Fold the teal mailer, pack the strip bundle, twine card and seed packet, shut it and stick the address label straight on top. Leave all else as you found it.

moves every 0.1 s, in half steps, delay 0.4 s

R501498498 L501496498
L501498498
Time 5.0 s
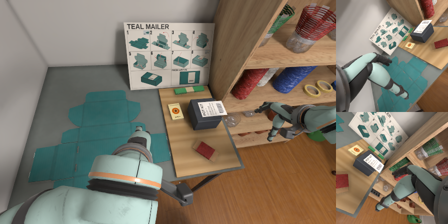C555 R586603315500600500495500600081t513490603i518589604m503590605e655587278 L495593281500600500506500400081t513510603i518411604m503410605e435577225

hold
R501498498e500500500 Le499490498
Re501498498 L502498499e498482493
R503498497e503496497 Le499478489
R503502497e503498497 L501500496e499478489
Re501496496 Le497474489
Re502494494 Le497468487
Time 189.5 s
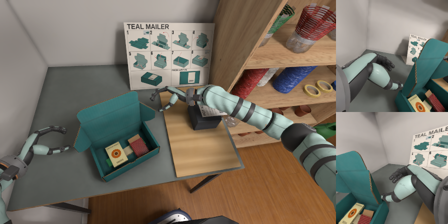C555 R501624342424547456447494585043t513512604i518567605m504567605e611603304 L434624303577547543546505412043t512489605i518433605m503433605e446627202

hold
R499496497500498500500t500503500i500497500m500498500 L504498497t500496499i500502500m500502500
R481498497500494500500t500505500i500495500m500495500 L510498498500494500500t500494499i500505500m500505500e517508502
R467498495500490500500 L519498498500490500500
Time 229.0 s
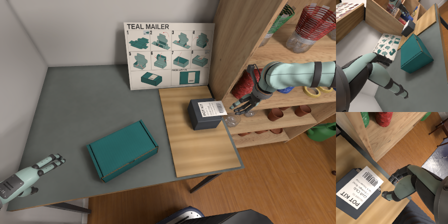C555 R581629347434574488573567514033t513517604i518562605m503562605e648547312 L432625276505593537445534424081t512509604i518412604m504412605e456620191

R499526511
R496552522
R493550519
R491534509
R484516510
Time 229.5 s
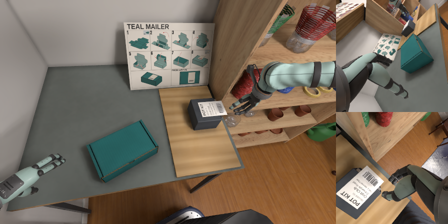C555 R581629346434574488573567514033t513517604i518562605m503562605e648547312 L432625276505593537445534424081t512509604i518412604m504412605e456620191

R477502515
R475496523
R478496527
R486498515
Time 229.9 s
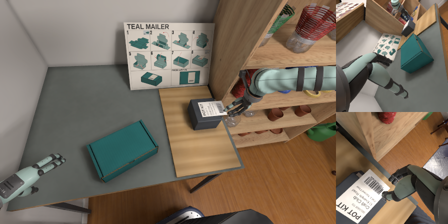C555 R579640350434574487573567514033t513517604i518562605m503562605e643553316 L432625276505593537445534424081t512509604i518412604m504412605e456620191

hold
R503496499
hold
hold
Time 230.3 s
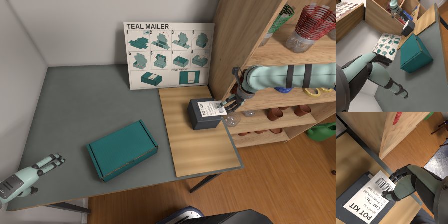C555 R574640355434574487573567514033t513517604i518562605m503562605e637555318 L432625276505593537445534424081t512509604i518412604m504412605e456620191

hold
R498494499t500505500i500495500m500495500
R498490499
R499488497m500495500
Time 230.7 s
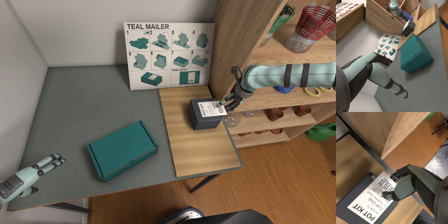C555 R573640356434574487573567514033t513517604i518562605m503562605e637556319 L432625276505593537445534424081t512509604i518412604m504412605e456620191

R497488496t500504500i500495500m500495500
R497488496t500503500m500495500
R497490496t500503500i500495500m500495500
Rt500504500i500495500m500495500
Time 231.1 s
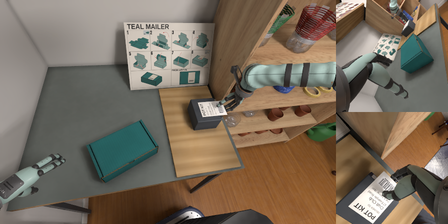C555 R573640356434574488573567514026t513520604i518558605m503559605e637555319 L432625276505593537445534424081t512509604i518412604m504412605e456620191

Ri500495500m500495500
R501496498t499504500i500495500m500495500
Rt499504500i500495500m500495500
Rt500504500i500495500m500495500
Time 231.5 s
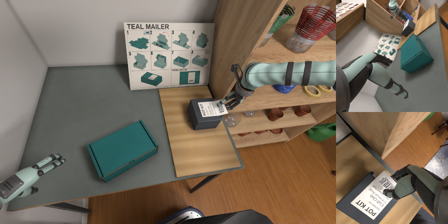C555 R572638356434574488573567514018t513523604i518554605m503554605e637554318 L432625276505593537445534424081t512509604i518412604m504412605e456620191

Rt500504500i500494500m500495500
Rt500504500m500496500
R501496498t500504500
R496484498
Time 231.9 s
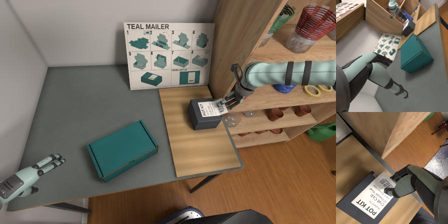C555 R572637356434574488573567514007t513528604i518548605m503547605e636554318 L432625276505593537445534424081t512509604i518412604m504412605e456620191

R493468496t501512495i499491496m500495497
R491454496t503524489i498483492m501491495e496472498
R487446496t505532481i498477487m501488493
R484438497
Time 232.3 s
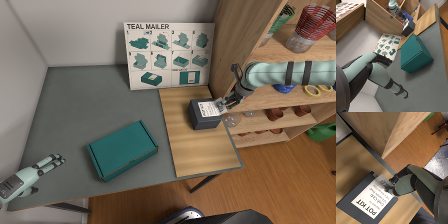C555 R572637356434574488573567514000t513531605i518543606m503543606e637554318 L432625276505593537445534424081t512509604i518412604m504412605e456620191

R485430495
R487430494
R489436495
R493460496
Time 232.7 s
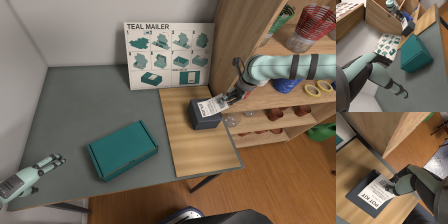C555 R570629355434574488573567514000t513534604i518541605m504542605e636549318 L432625276505593537445534424081t512509604i518412604m504412605e456620191

hold
R500496500
hold
R499498497500494500500 Lt500497501i500506501m500503500
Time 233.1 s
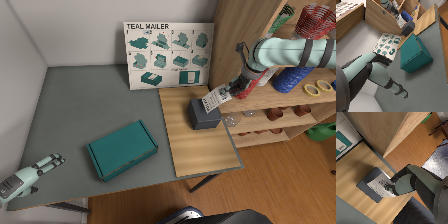C555 R567614355434574488573567514000t513535604i517541605m504542605e636542316 L432625276505593537445534424081t512509604i518412604m504412605e456620191

R487498491499474502500 L504496502500502500500t500495501i500508501m500505500
R473496487499452502500 L506498505499504497500i500507501
R467498486499442502500 L505498507t500495500i500505500m500505500e503498517
R464498487499442502500 L505498509500504500500i500505500m500505500
